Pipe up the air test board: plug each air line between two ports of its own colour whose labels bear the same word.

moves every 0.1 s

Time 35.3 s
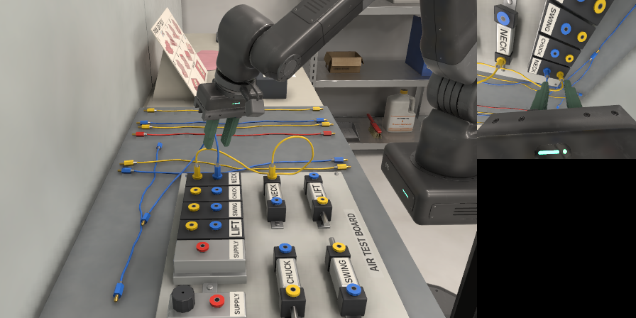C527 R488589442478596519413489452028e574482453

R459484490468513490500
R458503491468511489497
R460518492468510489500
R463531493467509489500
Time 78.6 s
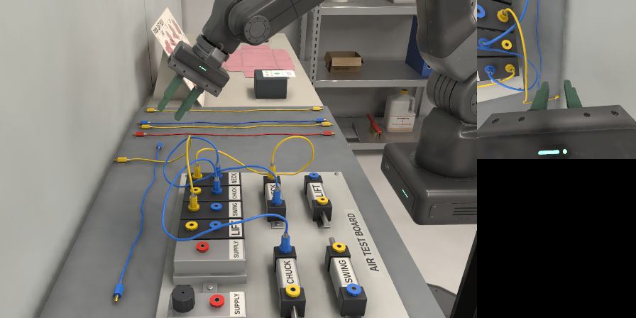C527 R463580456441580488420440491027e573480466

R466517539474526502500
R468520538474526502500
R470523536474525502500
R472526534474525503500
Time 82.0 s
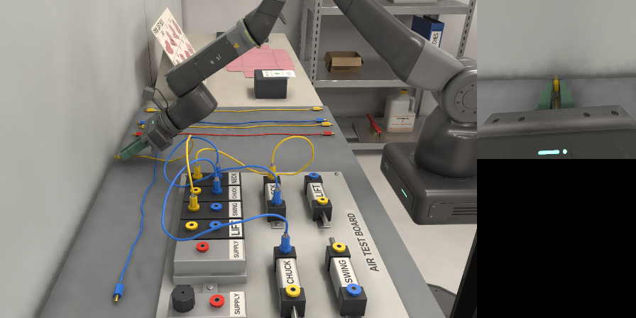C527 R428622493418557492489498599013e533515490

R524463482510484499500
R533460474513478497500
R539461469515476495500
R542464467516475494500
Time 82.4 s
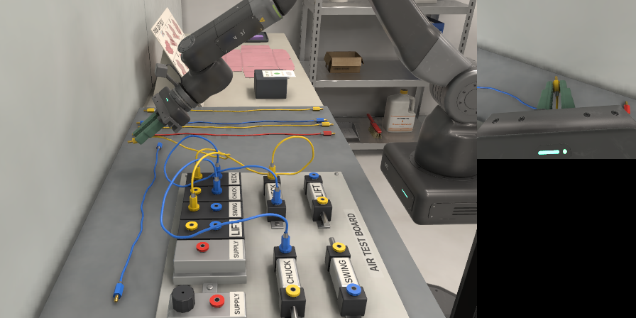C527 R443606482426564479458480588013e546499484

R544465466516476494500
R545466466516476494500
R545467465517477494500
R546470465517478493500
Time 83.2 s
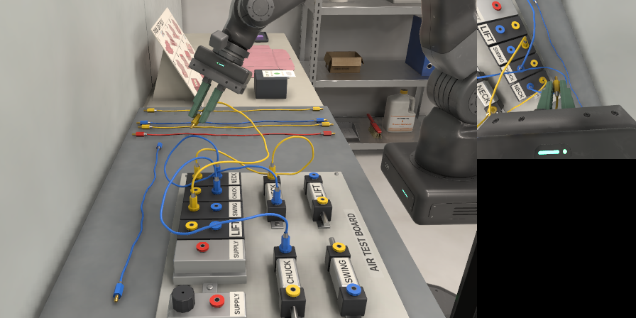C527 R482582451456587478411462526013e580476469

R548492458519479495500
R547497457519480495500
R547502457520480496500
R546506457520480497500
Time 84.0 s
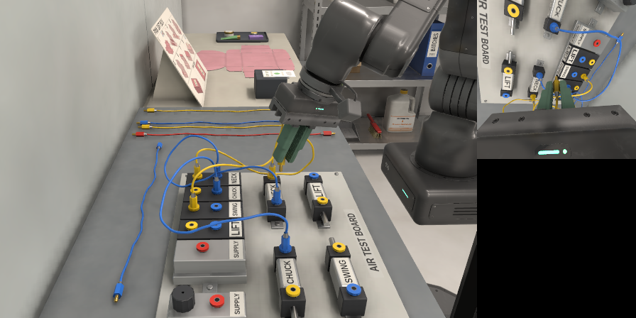C527 R522586415466593513416476451013e597473452

R545519462520480501500
R542521466519480502500
R537525470517482503500
R530527477515485502500
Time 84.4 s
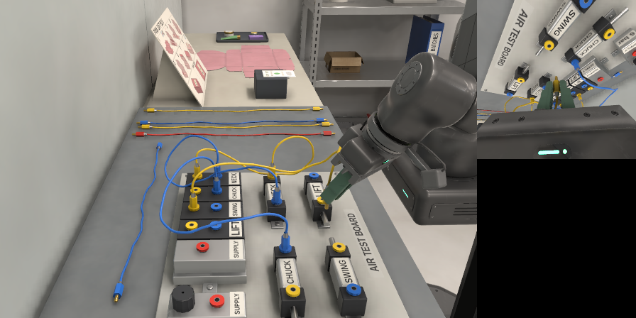C527 R539596400457586528434491425013e601478436

R520528484512488501500
R511525491508491501500
R505520497505495500500
R502513501
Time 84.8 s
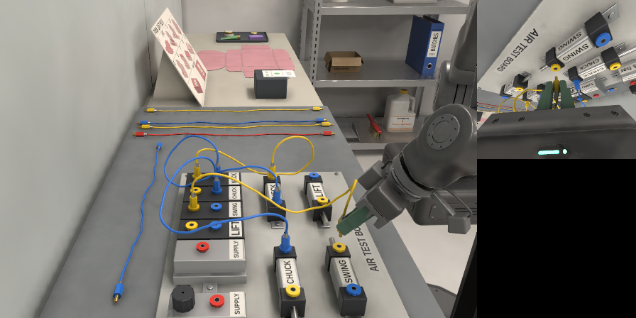C527 R544606397453582533443500418013e601485424

R500506501
hold
hold
hold
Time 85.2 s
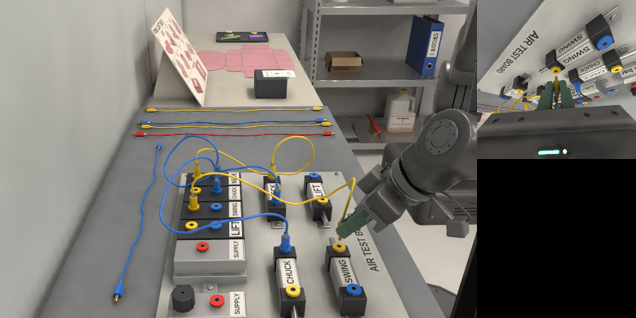C527 R543607397453582532443500418013e601486423

hold
hold
R499499502
hold
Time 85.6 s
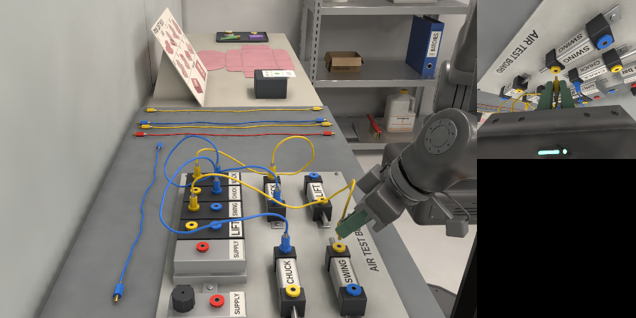C527 R543607397453582532443500418013e601485423

hold
hold
R501503500
R501507500501500500500
R500510501
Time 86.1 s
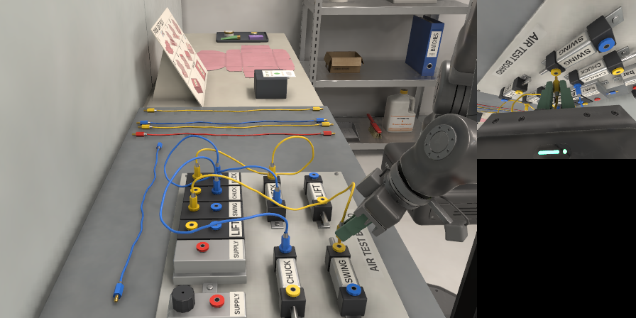C527 R543609397453582533443501418013e600486422

R500510501
R500510501
R501511501
R501514501
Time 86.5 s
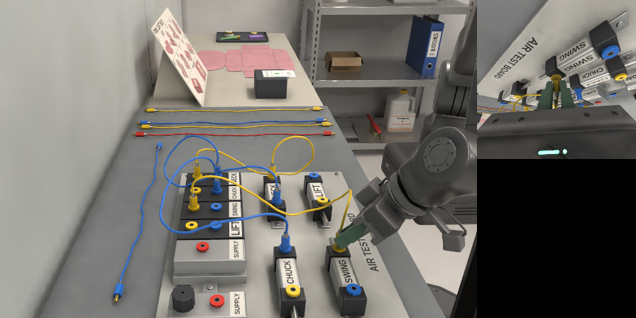C527 R543612397452581534443500418013e599489419

R500516501
R500514501
hold
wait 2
R500504501
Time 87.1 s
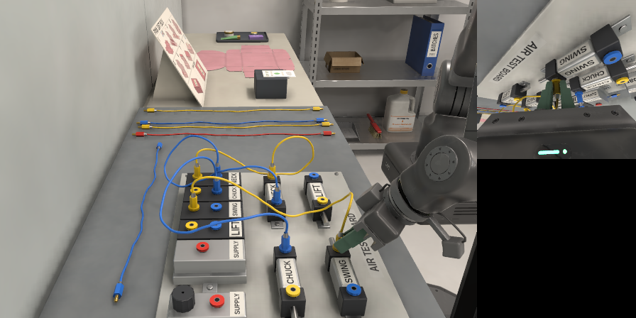C527 R543614397451580534443500418013e599490417

R500500501
R500499501
hold
hold
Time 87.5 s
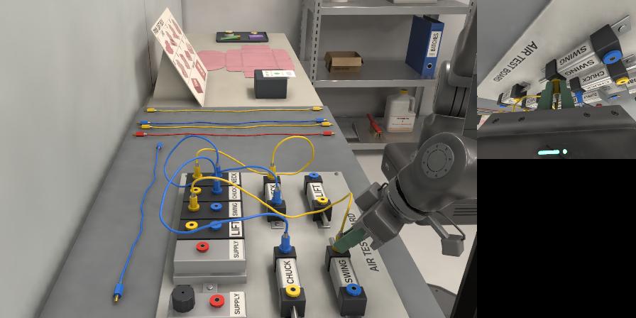C527 R543614397453582533443500418013e599490417

R500499501500499500515
hold
hold
hold
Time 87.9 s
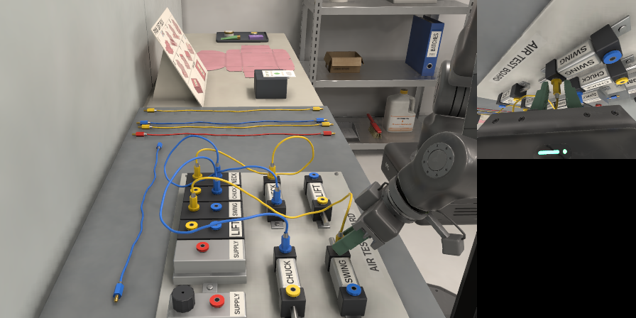C527 R543614397452582533444501417028e599490418

R504493499499501500500
R510483494498501500500
R510469489496504498500
R503457484493508495500
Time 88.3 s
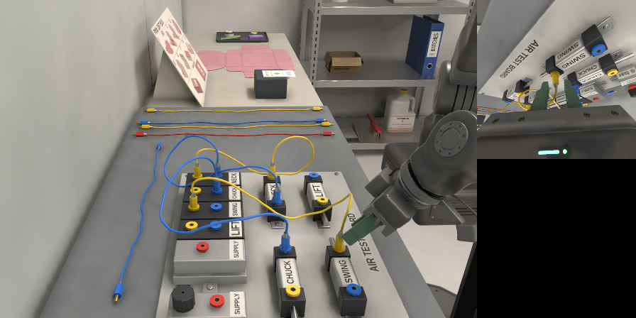C527 R546605393456584531440498420028e602486422

R488453485490512492500
R469457489488514490500
R454464493487514489500
R447471495486513489500
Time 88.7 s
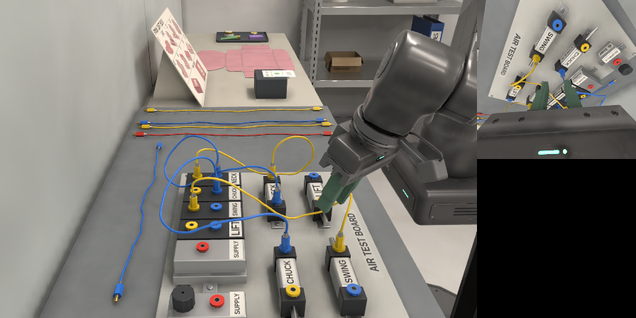C527 R532587388475594522425495434028e598481432

R444478497485513490500
R441484498484513490500
R440491498483512490500
R439499498482512490500
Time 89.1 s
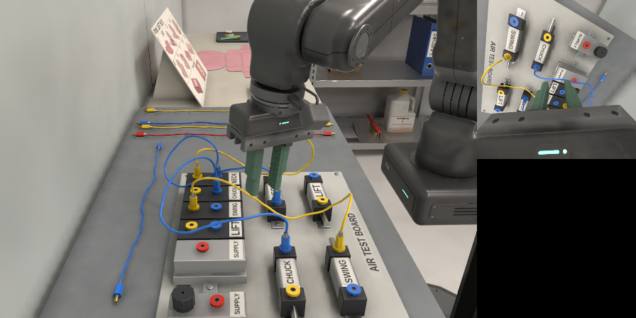C527 R506582386493600501413494451028e582485435

R440506497481511489500
R440513497480511490500
R442519497479511491500
R445525497477510491500
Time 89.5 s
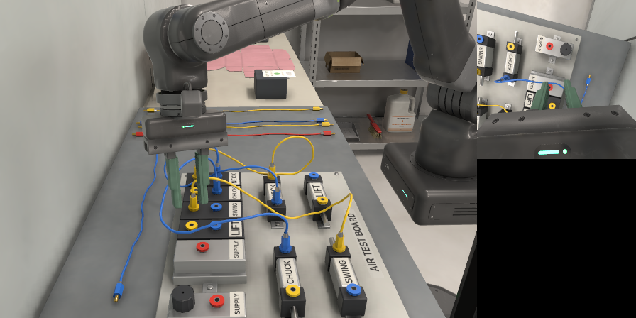C527 R480588385506596472405496468028e560498436

R449531498475510491500
R452536501473510492500
R458538501473510493500
R465539500474510494500
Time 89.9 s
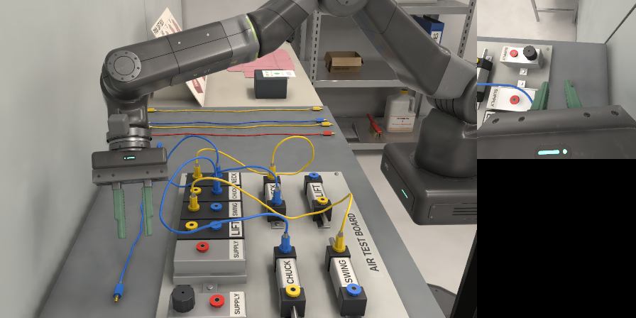C527 R460604384510577437402499482028e539517442

R475537498477510496500
R483532496481508497500
R490524495487506498500
R496518496493504499500
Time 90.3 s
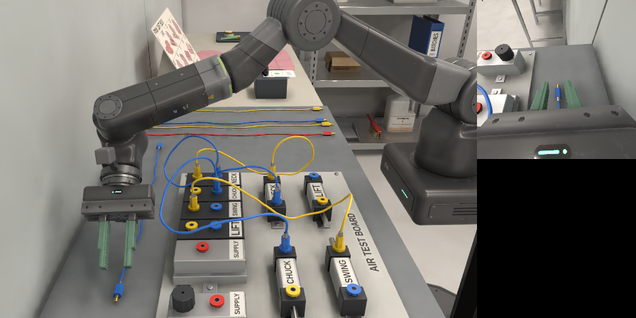C527 R453617383506559419400500493028e529532447

R500510498497502500500
R501504500
hold
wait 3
R502499500
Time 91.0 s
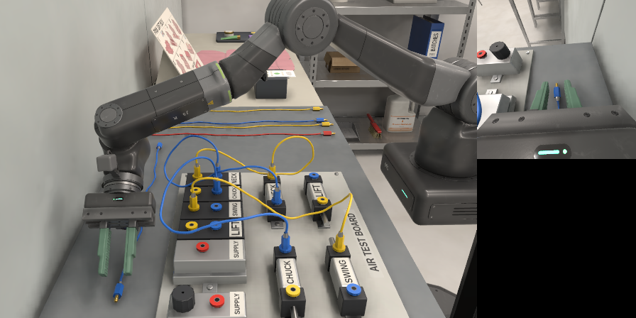C527 R452619382505558418400500494028e528534447

hold
hold
hold
R501507500
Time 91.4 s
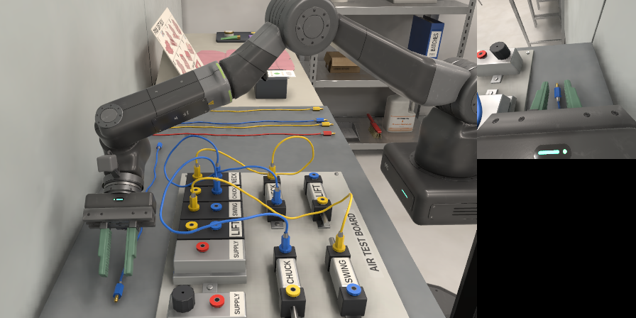C527 R453619382505558418400500494028e528534447

R501515500
R501517500
R501513501
R501507501
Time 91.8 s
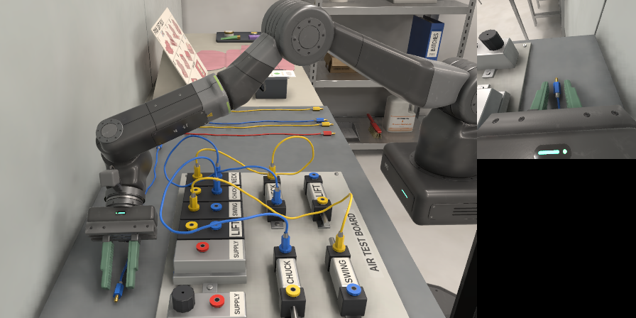C527 R453626382505558418400500494028e526538447

R501503501499500500473
hold
R500500501500500500500
hold
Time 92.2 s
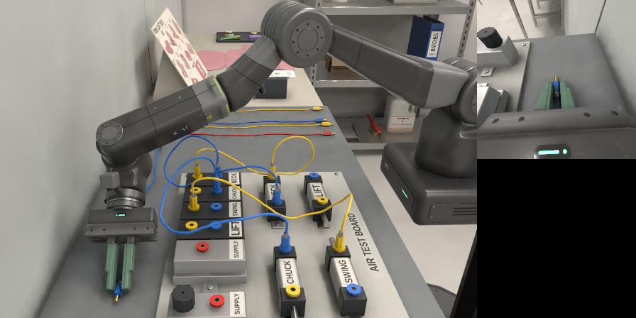C527 R453627382505557418400500494013e526539447

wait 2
R501497501
R502487501503498502500
R503473502506495505500
R505458505513492509500
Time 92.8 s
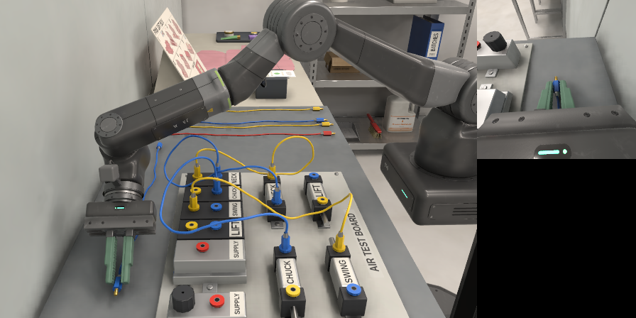C527 R453621382506561421400497491013e528535446

R507449509519490512500
R510444512523489515500
R513443515525489517500
R517443519525489518500
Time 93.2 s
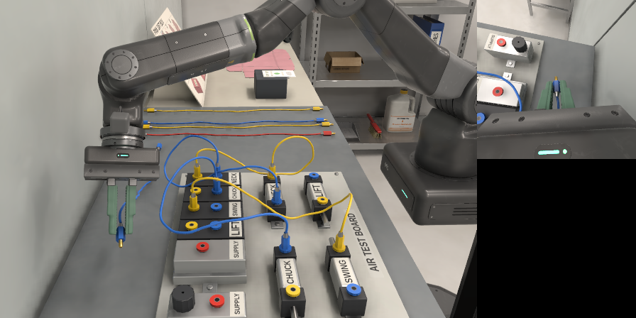C527 R457599387501583444406482472013e540515443

R520445524524490519500
R522449531524491519500
R525452536524490520500
R527461541525489520500
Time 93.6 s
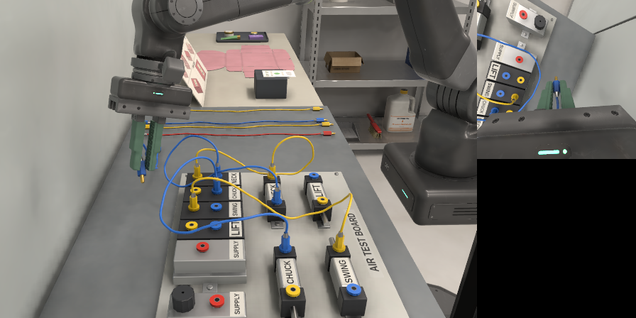C527 R465577399481595474418470451013e561494444

R531472543525489519500
R538494538526487516500
R543516531526486513500
R541535521524485510500
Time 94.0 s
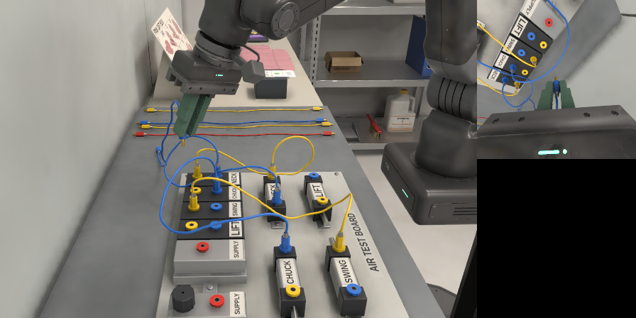C527 R481574415460591504437475426013e579481448

R535545515521484508500
R524549511518484506500
R513547510515486505500
R505540510511488503500
